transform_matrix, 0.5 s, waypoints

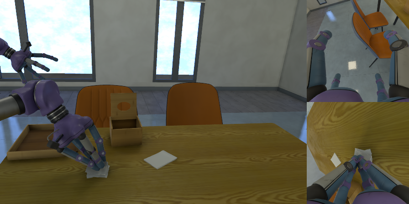R 493 -459 34, 39 -44 -81, 15 90 -42, 1, tips 0 -11 184, 11 -3 184, -1 10 184, -13 2 182. L 651 314 159, 68 -45 -58, -21 -88 43, 195, tips 0 110 179, 110 0 179, 0 -110 179, -110 0 179. Camera 143 -1023 469, 69 65 -33, 70 -71 5
right matrix: -0.909 0.149 0.389 0.493 -0.042 0.896 -0.442 -0.459 -0.415 -0.418 -0.808 0.034; gripper: 0.001; thumb: 0.000 -0.011 0.184; index: 0.011 -0.003 0.184; middle: -0.001 0.010 0.184; ring: -0.013 0.002 0.182
left matrix: 0.703 -0.208 0.680 0.651 0.173 -0.878 -0.447 0.314 0.690 0.432 -0.581 0.159; gripper: 0.195; thumb: 0.000 0.110 0.179; index: 0.110 0.000 0.179; middle: 0.000 -0.110 0.179; ring: -0.110 0.000 0.179

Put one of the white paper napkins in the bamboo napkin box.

right matrix: -0.904 0.106 0.415 0.508 -0.087 0.903 -0.421 -0.451 -0.419 -0.417 -0.806 0.129; gripper: 0.000; thumb: 0.000 0.007 0.176; index: -0.009 0.000 0.174; middle: 0.000 -0.009 0.174; ring: 0.006 0.000 0.172
